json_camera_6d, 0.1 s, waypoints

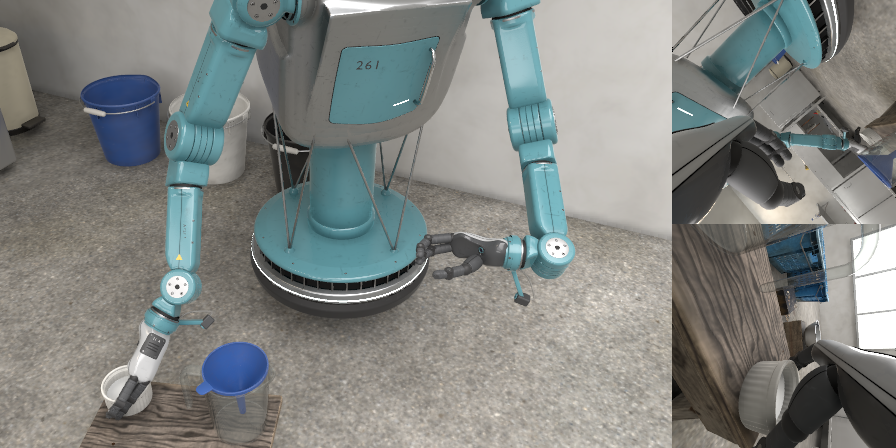R -398 312 1178, -59 64 49, -4 58 -81, 96, tips 15 -18 120, 21 106 124, 4 112 122. L 172 75 1123, -85 31 -41, 52 54 -66, 34, tips 15 -22 125, 21 -71 125, 5 -72 125. Camera 1201, 2 -81 -59
{"right": {"position": [-0.398, 0.312, 1.178], "rotation": [0.805, 0.500, 0.318, -0.041, 0.581, -0.813], "gripper": 0.096, "thumb": [0.015, -0.018, 0.120], "index": [0.021, 0.106, 0.124], "middle": [0.004, 0.112, 0.122]}, "left": {"position": [0.172, 0.075, 1.123], "rotation": [-0.016, 0.779, 0.627, 0.520, 0.542, -0.660], "gripper": 0.034, "thumb": [0.015, -0.022, 0.125], "index": [0.021, -0.071, 0.125], "middle": [0.005, -0.072, 0.125]}}

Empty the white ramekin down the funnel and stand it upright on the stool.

{"right": {"position": [-0.397, 0.315, 1.180], "rotation": [0.806, 0.500, 0.317, -0.041, 0.582, -0.812], "gripper": 0.096, "thumb": [0.015, -0.018, 0.120], "index": [0.022, 0.114, 0.120], "middle": [0.004, 0.112, 0.122]}, "left": {"position": [0.172, 0.075, 1.122], "rotation": [-0.016, 0.783, 0.622, 0.520, 0.538, -0.664], "gripper": 0.034, "thumb": [0.015, -0.022, 0.124], "index": [0.021, -0.071, 0.125], "middle": [0.005, -0.072, 0.125]}}
